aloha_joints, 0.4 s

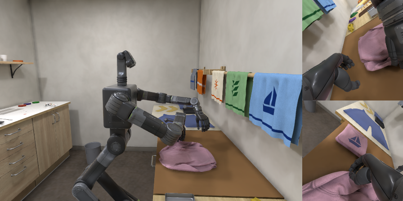R joints 60 3 -79 84 63 -64 -9, 377 158 847, -1 -10 -100, 9 99 -10, 0, tips 15 44 122, 21 57 125, 4 57 124, -13 53 122, -28 56 109. L joints 72 45 -75 75 108 -58 -52, 555 197 925, 3 -8 -100, -34 94 -9, 51, tips 15 -14 124, 21 -80 126, 4 -80 125, -12 -81 122, -28 -83 109. Torso joints 323. Base. Camera 253 -1152 1390, -6 98 -18, 100 6 -1
[1.263, 0.785, -1.316, 1.307, 1.893, -1.006, -0.903, 0.53, 0.015, -0.014, 0.124, 0.021, -0.080, 0.126, 0.004, -0.080, 0.125, -0.012, -0.081, 0.122, -0.028, -0.083, 0.109, 1.053, 0.051, -1.385, 1.474, 1.096, -1.111, -0.151, 0.00, 0.015, 0.044, 0.122, 0.021, 0.057, 0.125, 0.004, 0.057, 0.124, -0.013, 0.053, 0.122, -0.028, 0.056, 0.109, 0.323, 0.000, 0.000, 0.000]

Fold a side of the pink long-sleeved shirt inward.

[1.263, 0.786, -1.316, 1.306, 1.893, -1.006, -0.904, 0.53, 0.015, -0.013, 0.124, 0.021, -0.080, 0.126, 0.004, -0.081, 0.125, -0.012, -0.081, 0.122, -0.028, -0.083, 0.109, 1.046, 0.166, -1.317, 1.631, 1.125, -1.081, -0.150, 0.00, 0.016, 0.051, 0.119, 0.020, 0.050, 0.123, 0.004, 0.057, 0.123, -0.013, 0.053, 0.122, -0.028, 0.055, 0.109, 0.323, 0.000, 0.000, 0.000]
